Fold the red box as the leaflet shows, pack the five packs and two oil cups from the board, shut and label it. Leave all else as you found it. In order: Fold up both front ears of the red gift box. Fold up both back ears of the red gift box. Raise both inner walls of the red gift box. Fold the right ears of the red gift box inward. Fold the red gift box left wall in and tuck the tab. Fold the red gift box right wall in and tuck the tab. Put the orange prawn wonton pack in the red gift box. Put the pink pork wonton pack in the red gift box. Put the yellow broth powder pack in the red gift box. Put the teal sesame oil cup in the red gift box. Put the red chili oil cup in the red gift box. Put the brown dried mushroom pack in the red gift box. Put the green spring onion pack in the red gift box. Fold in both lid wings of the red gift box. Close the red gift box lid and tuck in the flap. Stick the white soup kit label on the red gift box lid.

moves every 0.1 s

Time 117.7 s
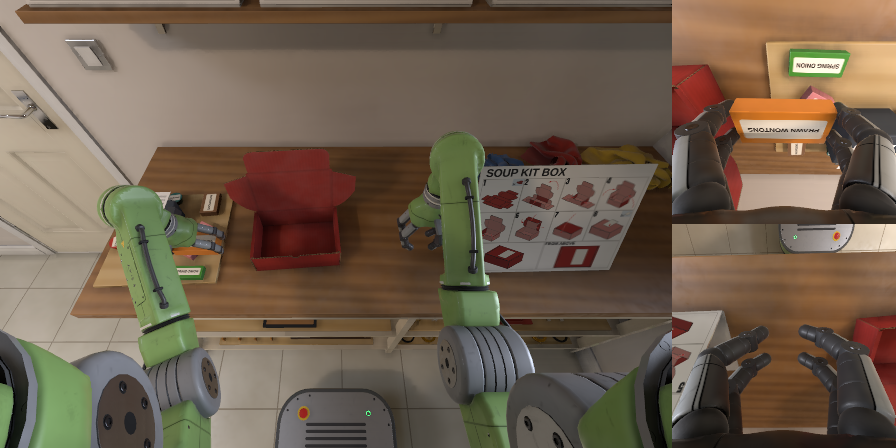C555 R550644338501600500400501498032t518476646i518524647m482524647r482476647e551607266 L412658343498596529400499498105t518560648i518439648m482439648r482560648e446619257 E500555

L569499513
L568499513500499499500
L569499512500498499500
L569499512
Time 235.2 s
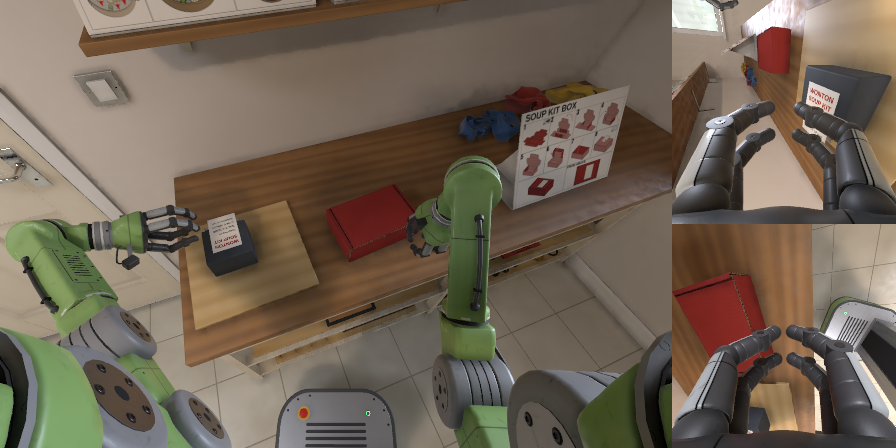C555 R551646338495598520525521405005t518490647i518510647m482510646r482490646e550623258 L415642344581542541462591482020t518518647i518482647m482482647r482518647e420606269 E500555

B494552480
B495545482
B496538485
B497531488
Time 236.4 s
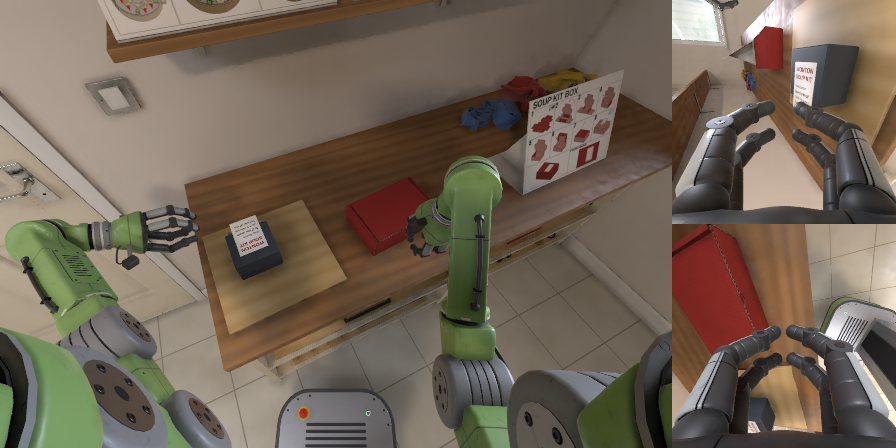C555 R550646338495598520525521405005t518490647i518510647m482510646r482490646e551623259 L415642344581542541462591481020t518518647i518482647m482482647r482518647e422606268 E500555

hold
hold
hold
L501503506
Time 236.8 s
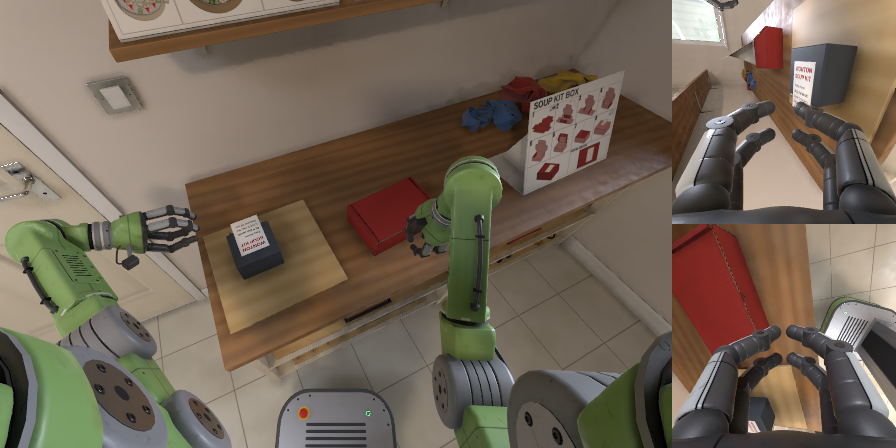C555 R551646338495598520525521405005t518490647i518510647m482510646r482490646e552623259 L415642344581542541462591481020t518518647i518482647m482482647r482518647e422606268 E500555

L500508515
L499515527
L498519533
L498517531
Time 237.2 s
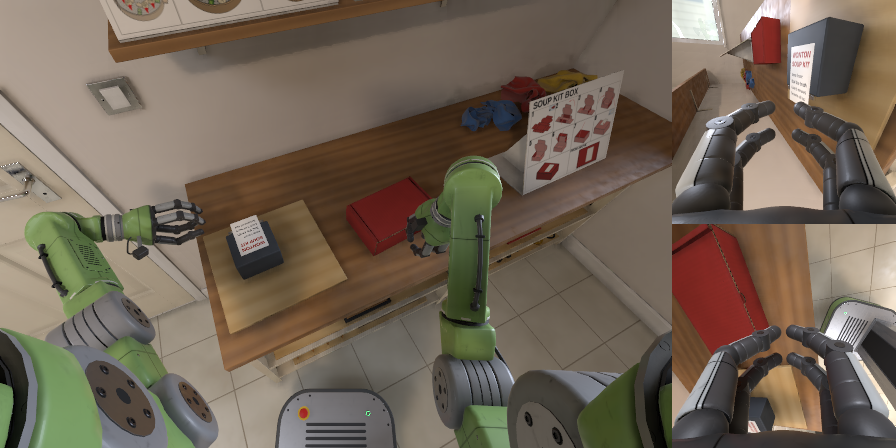C555 R551646338495598520525521405005t518490647i518510647m482510646r482490646e552623259 L414648353582542540463591482020t518518647i518482647m482482647r482518647e418608275 E500555

L499512522
L500505510500498501500
L501501502
hold
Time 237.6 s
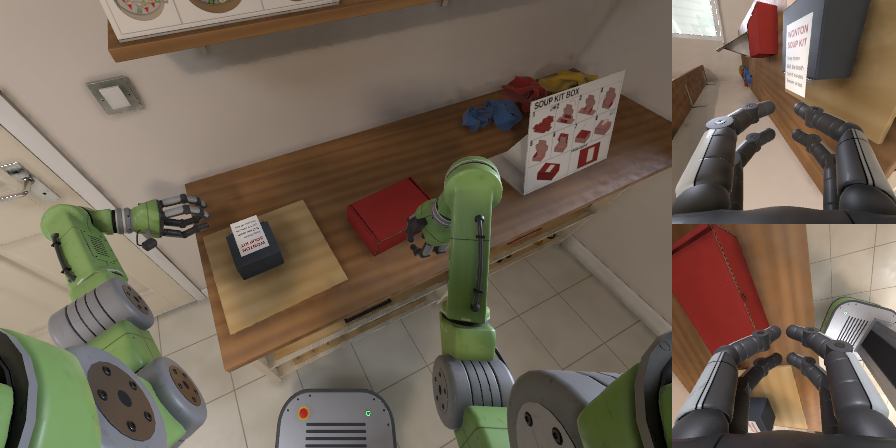C556 R551646338495598520525521405005t518490647i518510647m482510646r482490646e552623258 L414651359581542541462591481020t518518647i518482647m482482647r482518647e416609279 E500555

hold
L502508500502500496500
L503519502504500492500
L506530504506499488500
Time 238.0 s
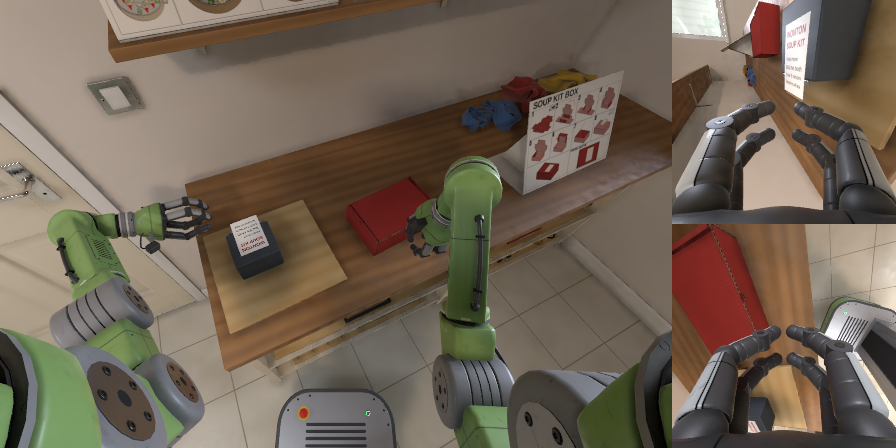C555 R551646338495598520525521405005t518490647i518510647m482510646r482490646e552623259 L414655360583537542467593484020t518518647i518482647m482482647r482518647e414611281 E500555

L509534506507498486500
L517528507505499490500
L523517509503499495500
L526508509
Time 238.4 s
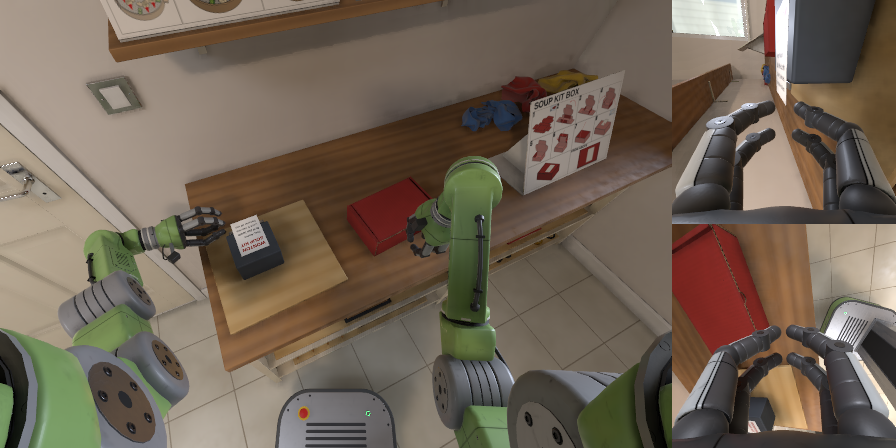C556 R551646338495598520525521405005t518490647i518510647m482510646r482490646e552623258 L421665363587521544481598490020t518518647i518482647m482482647r482518647e413615285 E500555

L525503508
L523499509
L521499509
L517500507
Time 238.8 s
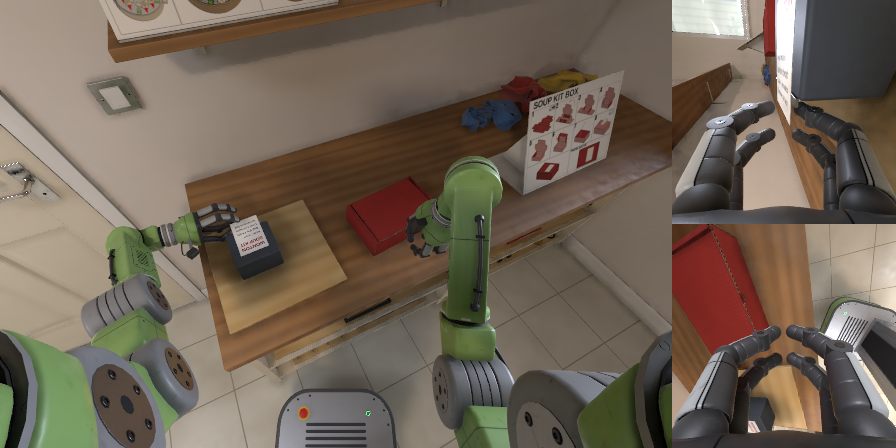C555 R551646338495598520525521405005t518490647i518510647m482510646r482490646e552623259 L429666367587521545481598490020t518518647i518482647m482482647r482518647e418618285 E500555

L512499505
L506499502
hold
hold
Lt500497500i500503500m500503500r500497500
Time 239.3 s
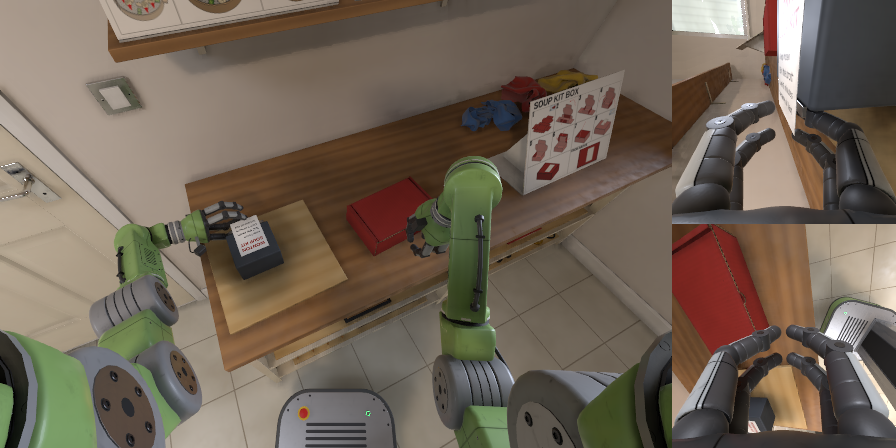C555 R551646338495598520525521405005t518490647i518510647m482510646r482490646e552623259 L433666369587521545481598490020t518518647i518482647m482482647r482518647e420618285 E500555

Lt500495500i500505500m500505500r500495500
Lt500495500i500506500m500505500r500495500
L501499499t500495500i500506500m500505500r500495500
Lt500495500i500506500m500505500r500495500
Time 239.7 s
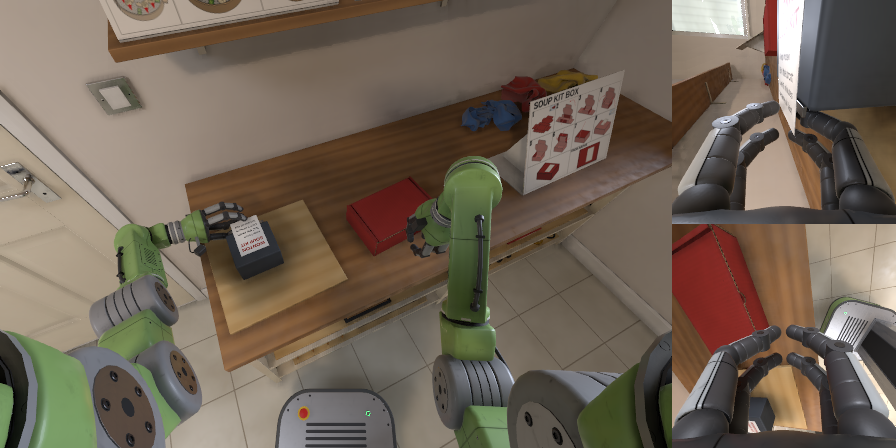C555 R551646338495598520525521405005t518490647i518510647m482510646r482490646e552623259 L433666369587521545481598490008t518512647i518488647m482487647r482513647e420619285 E500555

Lt500495500i500506500m500506500r500495500
Lt500495500i500506500m500506500r500495500
Lt500495500m500506500r500495500
Lt500498499i500505498m500504498r500496498
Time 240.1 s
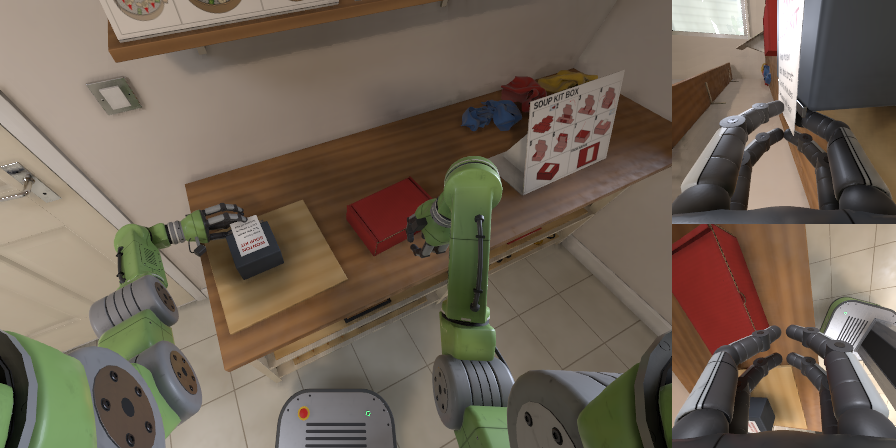C555 R551646338495598520525521405005t518490647i518510647m482510646r482490646e552623259 L433666369587521545481598490000t518507647i518492648m482493647r482507647e420618285 E500555

Lt500495497i500510495m500508496r500492496
Lt500492495i500515492m500512493r500488493
Lt500491495i500513493
Lt500490496i500514494m500512494r500488494
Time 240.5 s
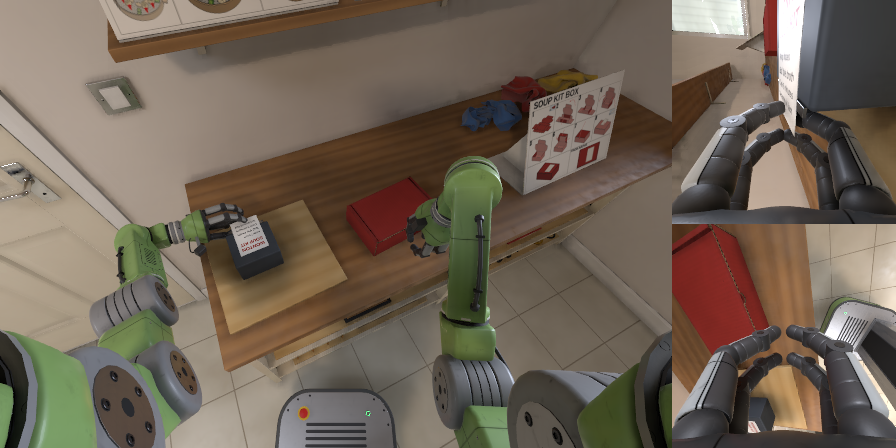C555 R551646338495598520525521405005t518490647i518510647m482510646r482490646e552623259 L433666369587521545481598490000t518507646i518494647m482495646r482506646e420619285 E500555

Li500513494
hold
hold
L501497498502500501500
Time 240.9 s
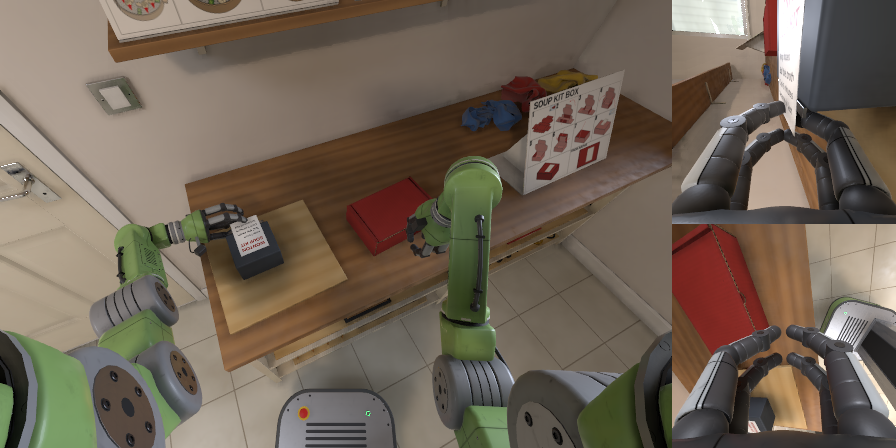C555 R551646338495598520525521405005t518490647i518510647m482510646r482490646e552623259 L433666369587521545481598490000t518506646i518494647m482495646r482506646e420619285 E500555

L501494498505500503500
L501489497509500505500
L502485497513500506500
L502483496514500506500
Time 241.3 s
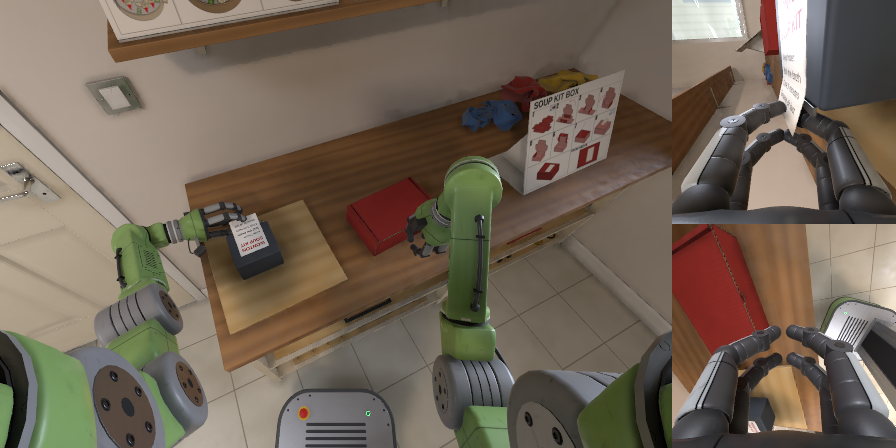C555 R551646338495598520525521405005t518490647i518510647m482510646r482490646e552623258 L433663369585521548475597501000t518506646i518494647m482495646r482506646e423620281 E500555

L503482495513500507500
L503480495511500506500
L503478495510500504500
L503475497507501502500
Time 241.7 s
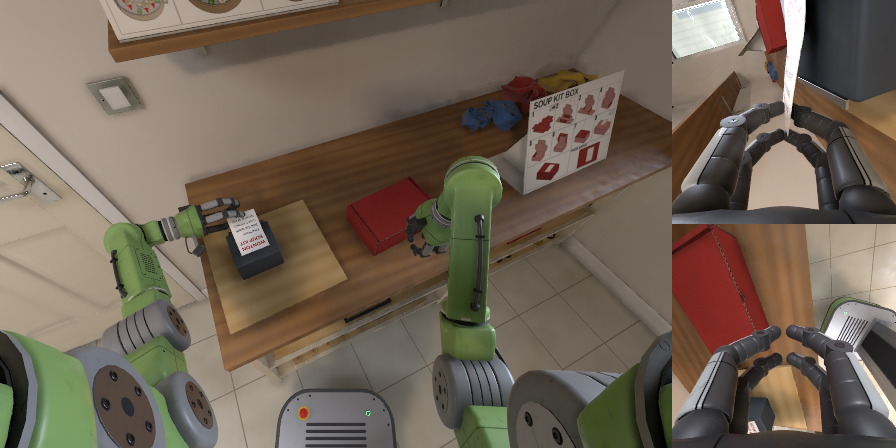C555 R551646338495598520525521405005t518490647i518510647m482510646r482490646e552623259 L434655368583520551467593517000t518506646i518494647m482495646r482506646e427622276 E500555

R502500501 L505474498504501501500
R507500505499498500500e501494505 L513476501502500501500e503499498
R514501509498496499500 L524481503500499501500
R522502515496495498500 L538487506500499501500
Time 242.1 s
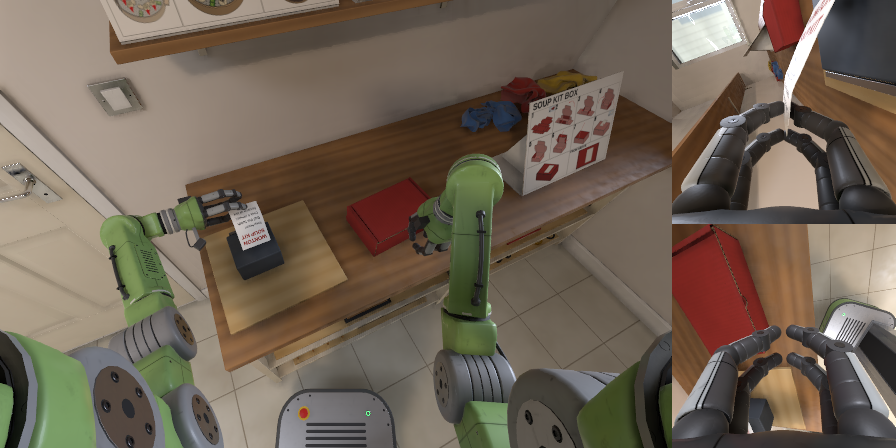C555 R553647340495598518527519406005t518490647i518510647m482510646r482490646e553622261 L439647368583520552465592520000t518506646i518494647m482495646r482506646e431623273 E500555

R526504519495493498500 L549494508500499501500
R530503522495492498500 L555496510500499502500
R530503523495492498500 L556498511500498502500
R530502523496492497500 L555497510500498502500
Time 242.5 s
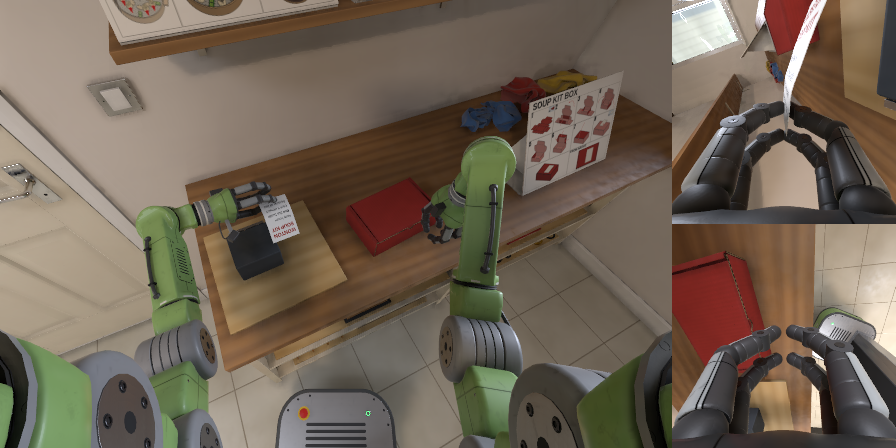C555 R564649349496599510538511408005t518490647i518510647m482510646r482490646e556618273 L459645373581523553462591519000t518506646i518494647m482495646r482506646e440625269 E500555

R529502523496492497500 L555498510
R529502522496492497500 L555497510500499502500
R527502521496493497500 L555499510500498502500
R522502516497494497500 L555498510500498502500
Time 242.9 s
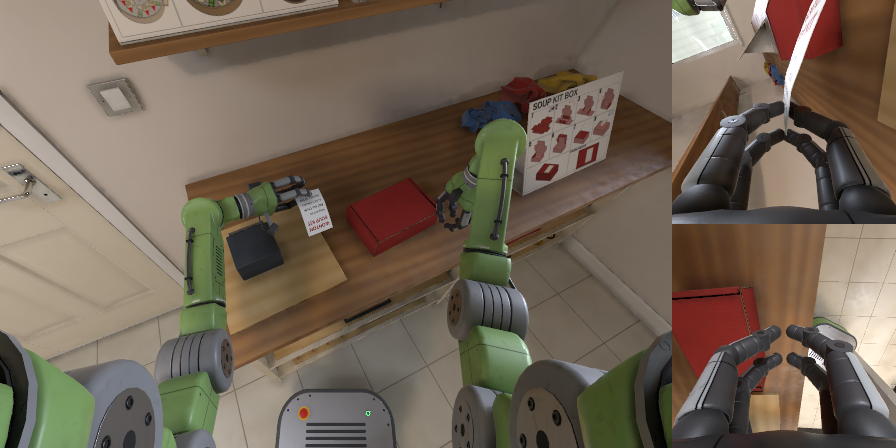C555 R576650358498600502548503412005t518490647i518510647m482510646r482490646e561615286 L482644377580525555459590517000t518506646i518494647m482495646r482506646e447627267 E500555

R515501511498496498500 L555498510500498502500
R508500505 L555497510
R503499501 L555497510500498502500
L554498510500498502500
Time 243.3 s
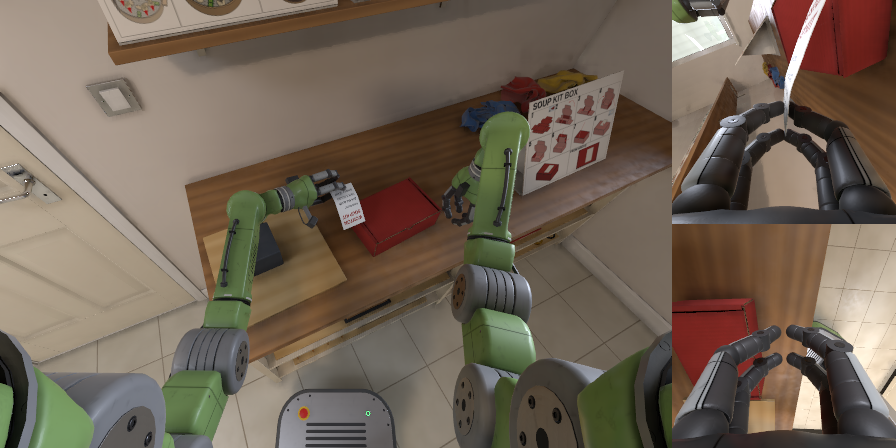C556 R580651361500600500551500414005t518490647i518510647m482510646r482490646e563613290 L504644382578528556457589516000t518506646i518494647m482495646r482506646e453626269 E500555

L554498510500498502500
L555498510500498502500
L555498510500498502500
L553498510500498502500
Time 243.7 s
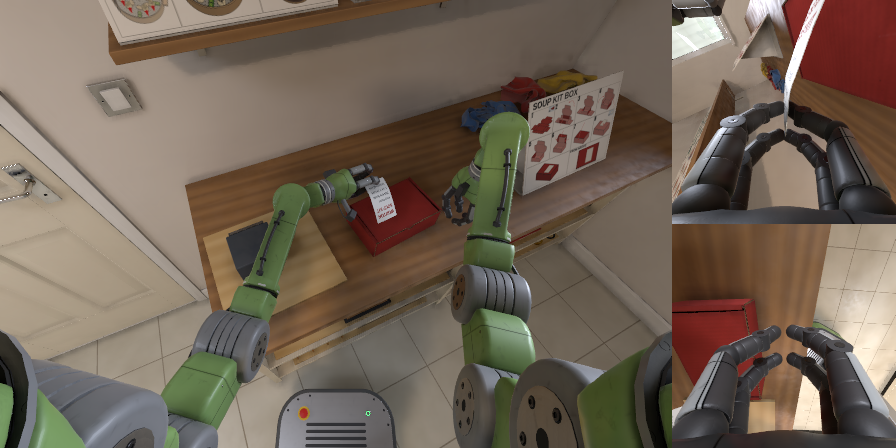C555 R580651362500600500551500414005t518490647i518510647m482510646r482490646e563614291 L524643386576529558454588516000t518506646i518494647m482495646r482506646e460624275 E500555

L548498509500498502500
L537498507
L524499504
L511499501
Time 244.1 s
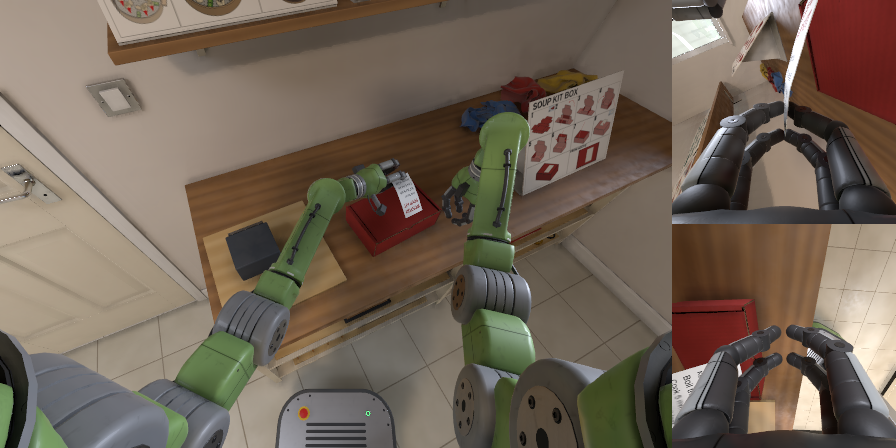C556 R580651361500600500551500414005t518490647i518510647m482510646r482490646e562614290 L543643390574531559452587515000t518506646i518494647m482495646r482506646e467621281 E500555

hold
hold
hold
hold
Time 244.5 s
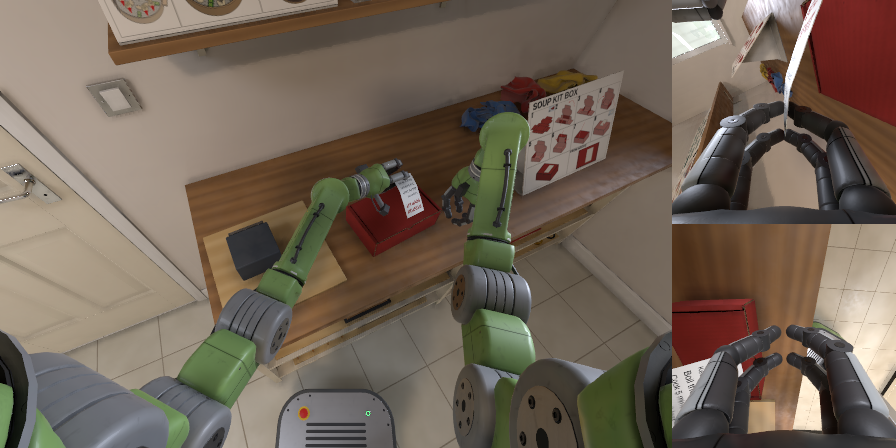C556 R580651362500600500551500414005t518490647i518510647m482510646r482490646e562614290 L544643390574531559452587514000t518506646i518494647m482495646r482506646e468621281 E500555

hold
R498499499 L498499500
L497499500
hold
hold
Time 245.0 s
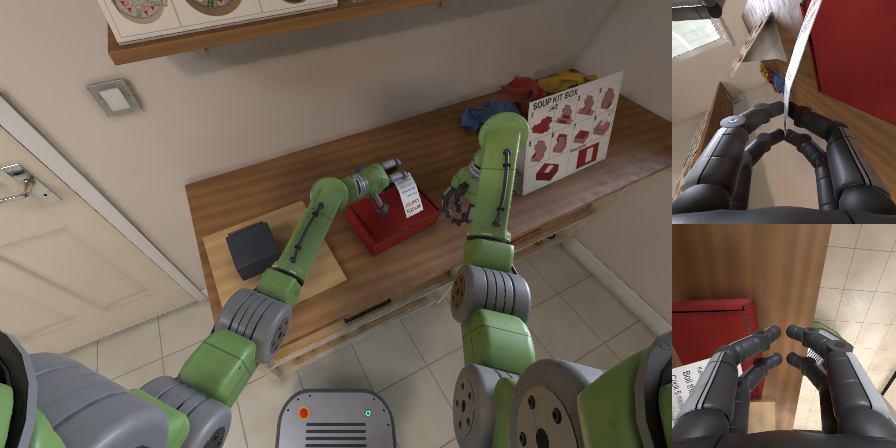C556 R579651362500600500551500414005t518490647i518510647m482510646r482490646e562614290 L543643391574531559452587514000t518506646i518494647m482495646r482506646e468621281 E500555

L499499499500500501500
R499499499
R496498500 L500500499500500500500
R487497502502499501500 L500501501
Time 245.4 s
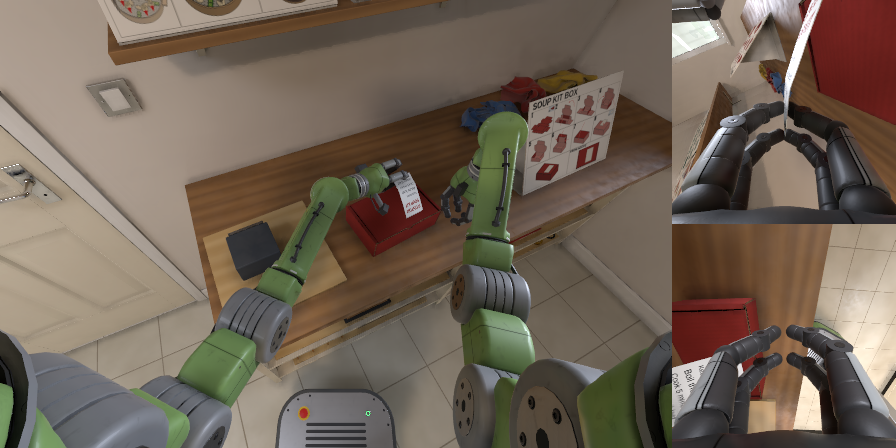C556 R579651362500600500551500414005t518490647i518510647m482510646r482490646e562614290 L543643391574532559452586514000t518506646i518494647m482495646r482506646e468621282 E500555

R476495505505499503500 L502503504500501500500
R464493509508500505500 L503505506500503500500
R459493511509500505500 L503507506500503500500
R462497511508500505500 L503509506500502500500
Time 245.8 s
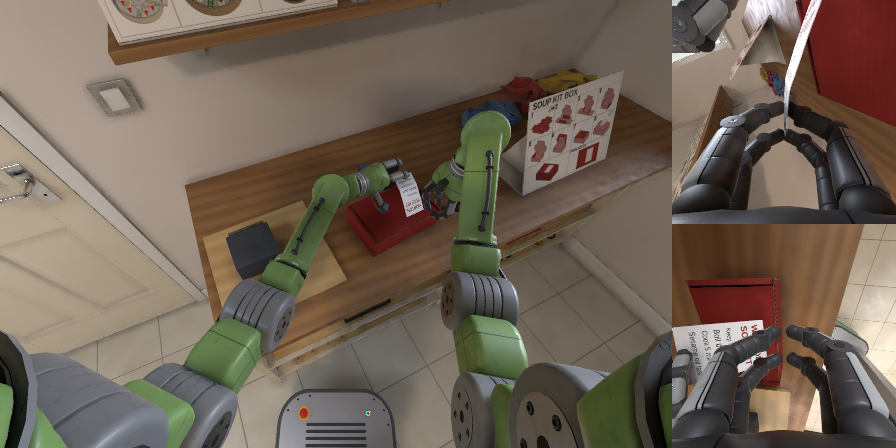C556 R565649366494599511551513415005t518490647i518510647m482510646r482490646e558616289 L545646394576532557452586516000t518506646i518494647m482495646r482506646e469620285 E500555

R471503511506499504500 L501513504500502500500
R482510510 L499516503501501500500
R490514509 L497518502502500501500
R494515508 L495517503503500502500
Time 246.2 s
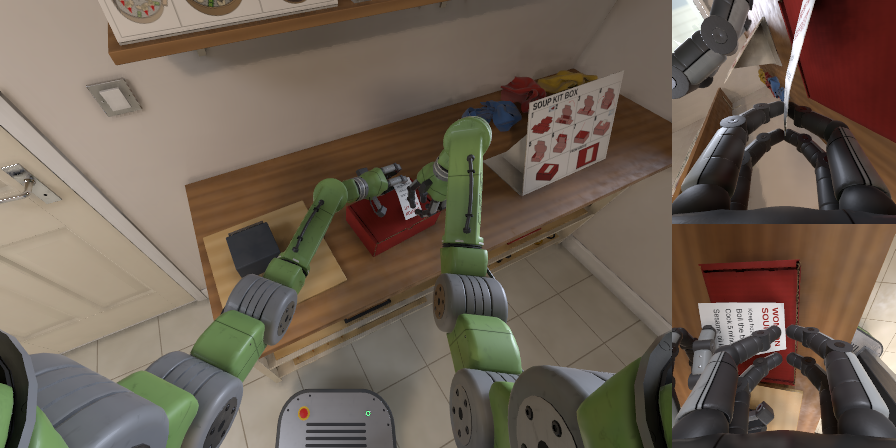C556 R558652370491599514551517416005t518490647i518510647m482510646r482490646e556619289 L545652395576531556452586517000t518506646i518494647m482495646r482506646e470621288 E500555

R495514507 L494515503504500502500
R496511504 L494511502504500502500
R497506502 L495507500
R498502500 L497501500
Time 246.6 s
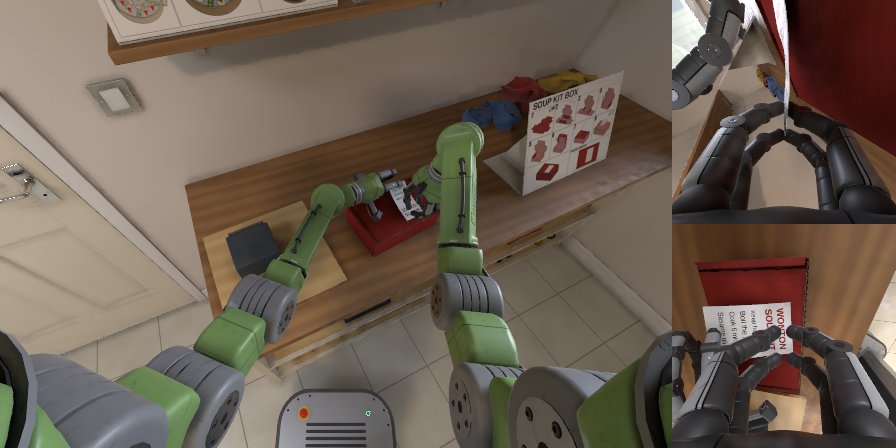C556 R556657373491599514551517416005t518490647i518510647m482510646r482490646e555620290 L543657397576531558450584521000t518506646i518494647m482495646r482506646e469623289 E500555

L499500499
hold
Lt500491495i500512494
hold
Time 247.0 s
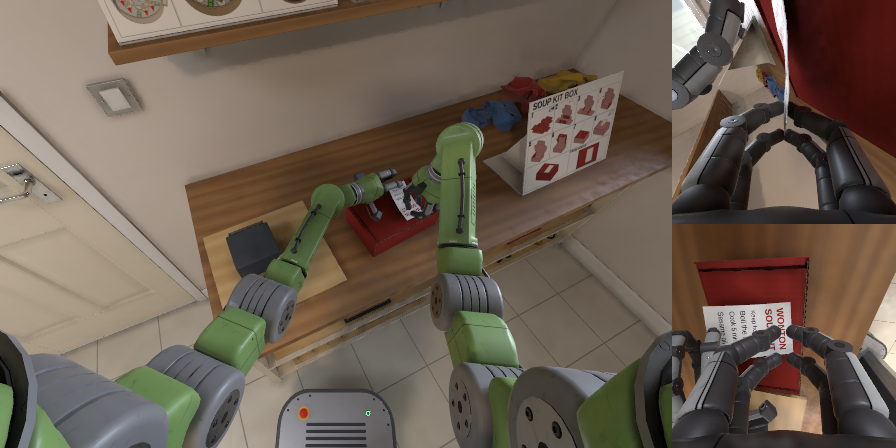C556 R556658373491599514551517416005t518490647i518510647m482510646r482490646e555620291 L543657397576531558450584521000t518506646i518494647m482495646r482506646e469623289 E500555

R498500499 L499498499
R497502499 L498497498501501500500
R497504500 L498497498501503500500
R497504500 L497497498500503500500
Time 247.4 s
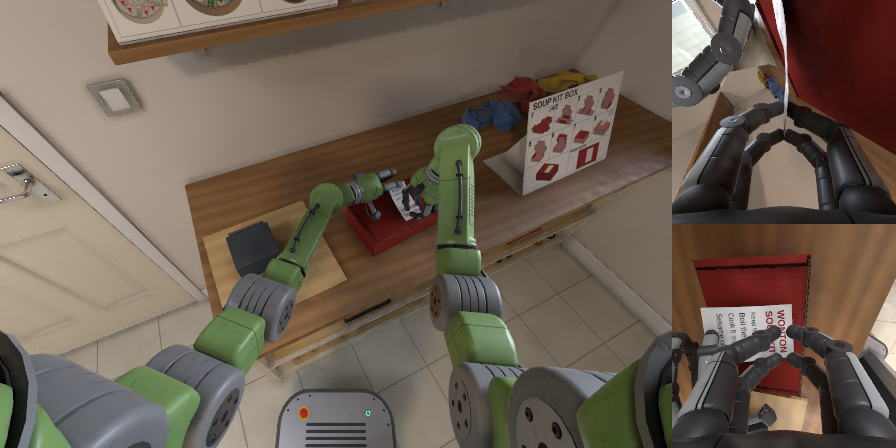C556 R556659373491599514551517416005t518490647i518510647m482510646r482490646e555621291 L543657397577531556450584523000t518506646i518494647m482495646r482506646e469623289 E500555

R497505501 L497498498
R497506502 L498501497
R497505502 L498501498
R498502501
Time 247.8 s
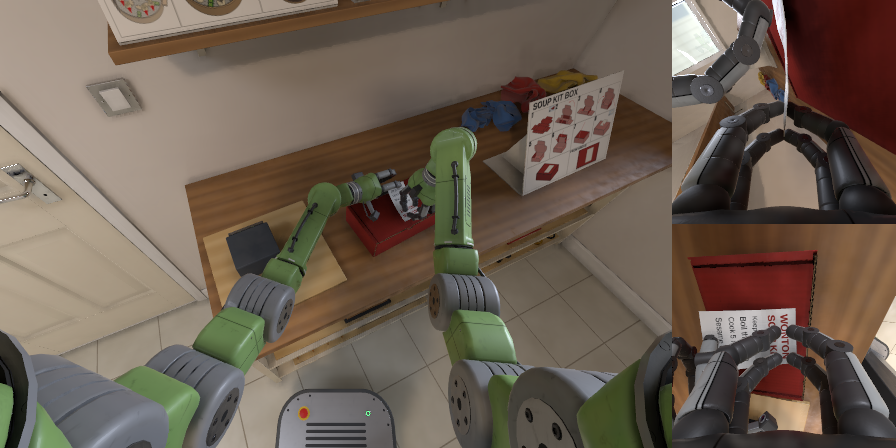C556 R555661374491599514551517416005t518490647i518510647m482510646r482490646e555621291 L542657396577531555450584523000t518506646i518494647m482495646r482506646e469623289 E500555

hold
hold
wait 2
R499503499
R499507499
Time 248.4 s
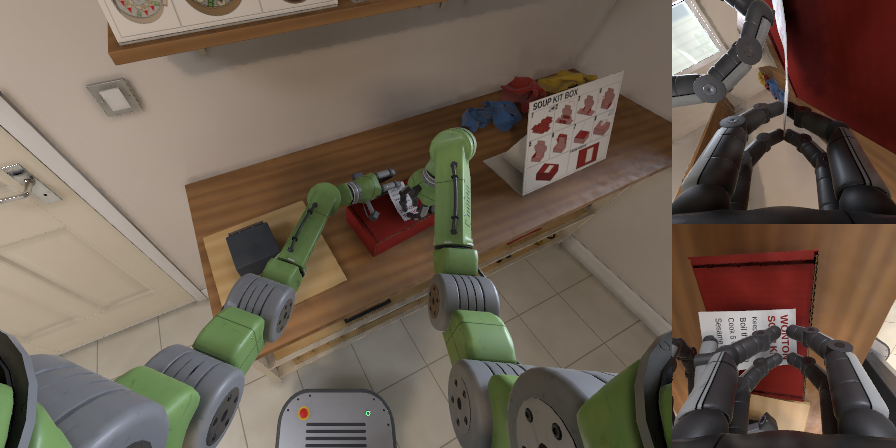C556 R555662374491599515551517416005t518490647i518510647m482510646r482490646e555622291 L542657396577531555450584523000t518506646i518494647m482495646r482506646e469623289 E500555

R499511499
R499512499
R499512499
R499510499
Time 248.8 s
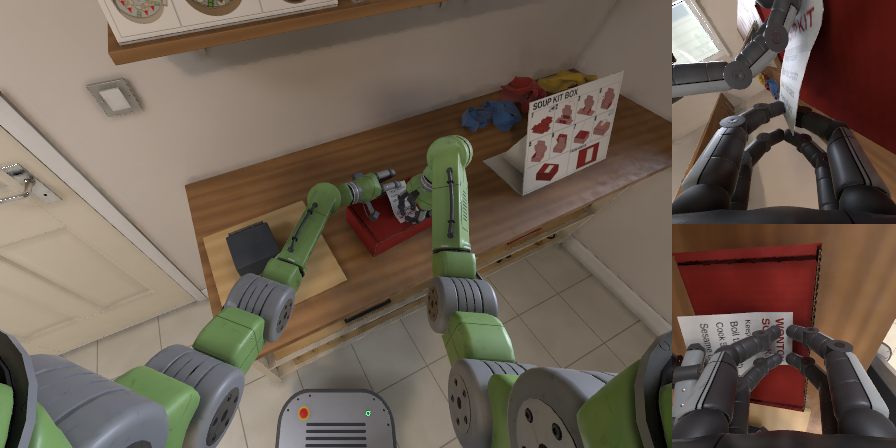C556 R555667375491599514551517416005t518490647i518510647m482509646r482490646e554623290 L542657396577531555450584523000t518506646i518494646m482495646r482506646e469623289 E500555

R499509499m500501501
R499508498
L500500500
R499507499m500504502
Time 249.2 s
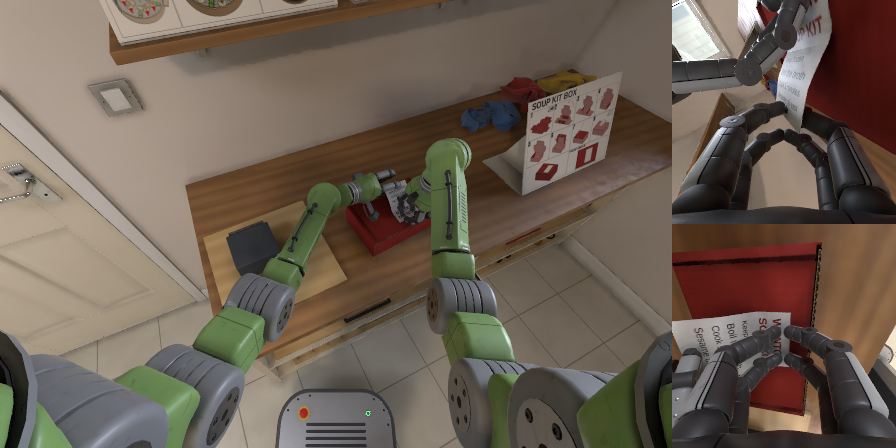C555 R555668375491598515551518416002t518490647i518508645m482507645r482490646e554624291 L542657397577531555450584523000t518506646i518494646m482495646r482506646e469623291 E500555

Ri500503502
Ri500504502m500505502 Li499511495
Ri500504503m500506503
Ri500505503r500500501 Lt500494497i500507497m500507497r500493497
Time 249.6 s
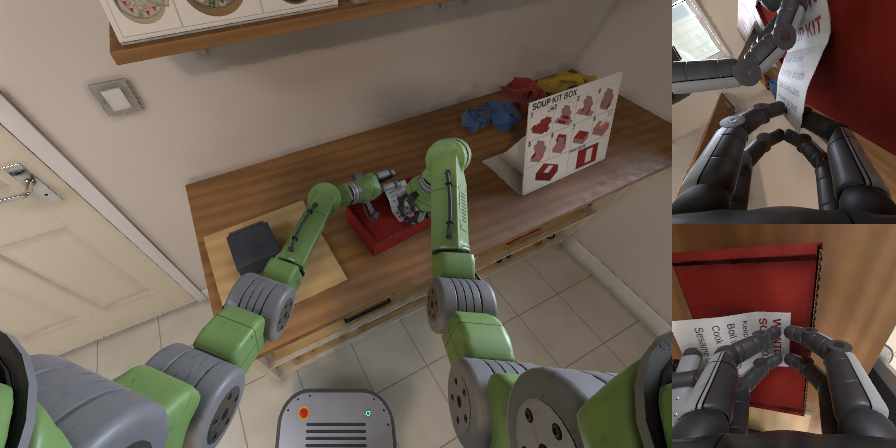C555 R555668375491598515551518416002t518490647i518508645m482507645r482490646e555624291 L542657397577531555450584523000t518506646i518494646m482495646r482506646e469623291 E500555

Rm500507503 Lt500499500i500501500m500501500r500499500
Lt500501500i500499500m500499500r500501500
Ri500506503m500508504 Lt500501500i500498500m500499500r500501500
Rr500500499 Lt500502499m500498499r500502499
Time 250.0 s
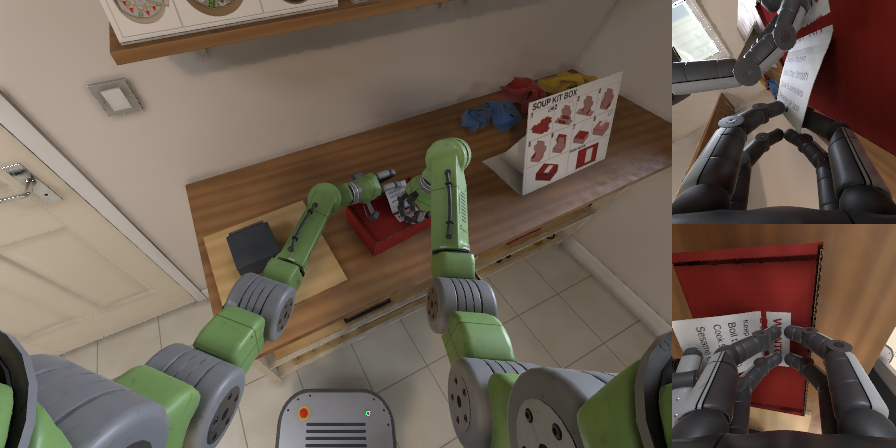C555 R555668376491598515551518416002t518490647i518508646m482508646r482490647e555624291 L542657397577531555450584523000t518508646i518493646m482493646r482508646e469623291 E500555

Lt500502500i500497500m500498500r500502500
Ri500507504m500509504 Lt500506500i500493500m500494500r500505500
Lt500507500
Rm500509504 L499500499t500506500m500495500r500504500
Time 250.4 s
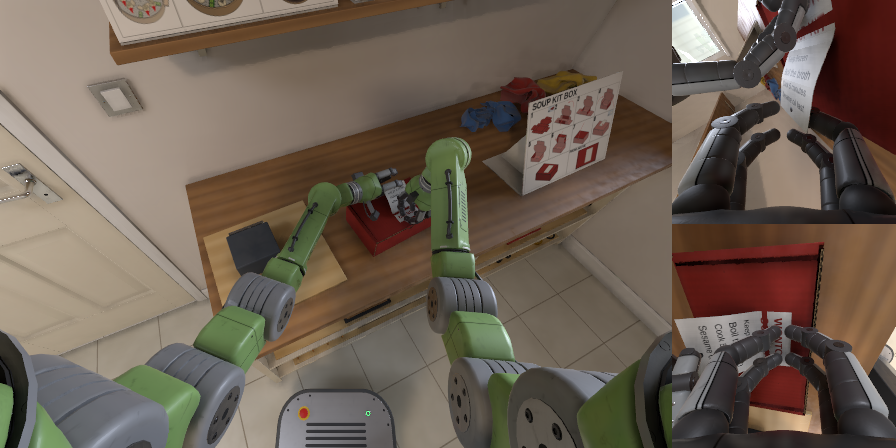C555 R555668376491598515551518416003t518490647i518509646m482508646r482490646e555624291 L542657397577531555450584523012t518515647i518487646m482488646r482512646e469623291 E500555

Ri500507503m500510504 Lt501504500r500503501
Ri500508503 L498500500
L497501502498500499500
Rm500510504 L495501505496500498500t500499499
